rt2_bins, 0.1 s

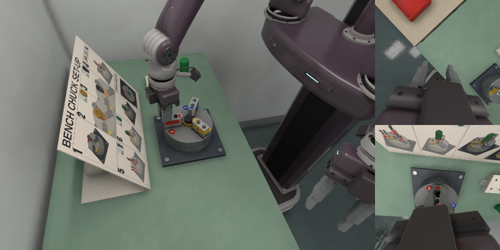R 516 -58 129, 0 0 -100, 13 -99 0, 16. L 337 348 229, 31 17 -94, 49 -87 1, 48. Base. Camera 633 372 624, -26 -58 -77, -93 37 4

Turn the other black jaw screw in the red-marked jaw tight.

0 126 130 128 129 127 173 212 128 128 128 128 128 128 125 128 128 128
